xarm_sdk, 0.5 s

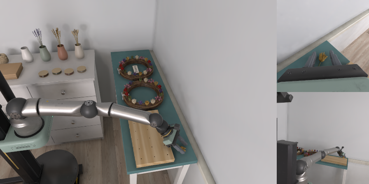R 897 -296 34, 65 -44 -62, -56 -83 0, 46. Base. Camera 541 -793 928, 14 73 -67, 98 -17 2
arm.set_servo_cartesian([897.4, -295.6, 33.8, 179.7, -51.7, -34.0])
arm.set_gripper_position(352)
base.move(0.0, 0.0, 0.0)

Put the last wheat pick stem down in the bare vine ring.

arm.set_servo_cartesian([897.5, -295.4, 19.9, 179.8, -51.8, -34.0])
base.move(-0.1, 0.0, 0.0)
